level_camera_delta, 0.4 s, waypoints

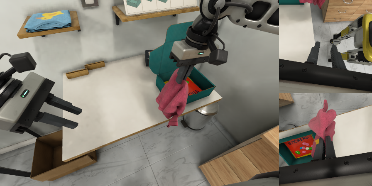R 136 270 285, -8 100 -3, -94 -9 -34, 4. L -166 270 146, 64 77 3, 6 -1 -100, 29. Base. Head -8 50. Camera 1348, 0 77 64, 100 0 0

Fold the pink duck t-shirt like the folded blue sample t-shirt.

R500499500500501500498 L501500500500500500500 B500500366
